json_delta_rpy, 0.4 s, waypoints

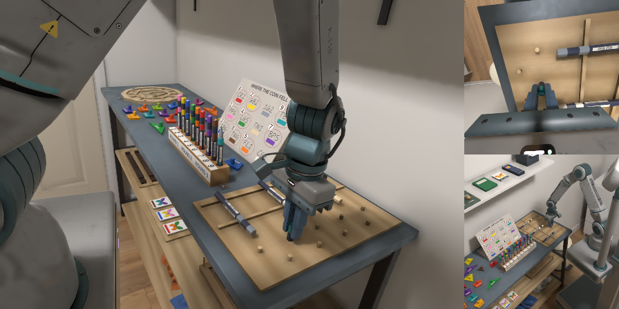R 478 88 35, 1 1 -100, -18 98 1, 13. Base. Camera 202 -280 391, 33 84 -43, 94 -33 7

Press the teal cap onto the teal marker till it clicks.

{"arm": {"position": {"x": -8.1, "y": 28.7, "z": 52.0}, "rotation": {"roll": 0.0, "pitch": 0.0, "yaw": 0.1}, "grip": 0.00}, "base": {"forward": -0.1, "left": 0.2, "turn_left": 0.0}}
